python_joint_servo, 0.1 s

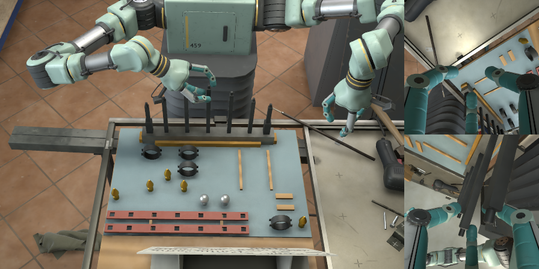R joints 87 44 -67 134 -91 65 74, 330 -1 242, -8 77 -63, -100 -3 9, 37, tips 0 -26 147, 23 13 147, -23 13 147. L joints 137 53 -124 93 -101 116 -8, 467 363 274, 0 -1 -100, 100 -5 0, 46, tips 0 31 147, 27 -15 147, -27 -15 146. Torso joints 386. Base. Camera 1276 20 1186, -64 -2 -77, -4 100 0
right.servo_j([1.523, 0.766, -1.174, 2.342, -1.583, 1.131, 1.296])
right.gripper.move(0.037)
right.move_thumb(0.000, -0.026, 0.147)
right.move_index(0.023, 0.013, 0.147)
right.move_middle(-0.023, 0.013, 0.147)
left.servo_j([2.397, 0.917, -2.167, 1.624, -1.770, 2.022, -0.144])
left.gripper.move(0.046)
left.move_thumb(0.000, 0.031, 0.147)
left.move_index(0.027, -0.015, 0.147)
left.move_middle(-0.027, -0.015, 0.146)
torso.move(0.386)
base.move(0.000, 0.000, 0.000)

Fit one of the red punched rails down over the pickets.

right.servo_j([1.538, 0.761, -1.165, 2.335, -1.570, 1.140, 1.297])
right.move_middle(-0.023, 0.014, 0.147)
left.servo_j([2.367, 0.897, -2.151, 1.617, -1.761, 1.999, -0.117])
left.gripper.move(0.042)
left.move_thumb(0.000, 0.029, 0.147)
left.move_index(0.023, -0.013, 0.146)
left.move_middle(-0.024, -0.014, 0.146)
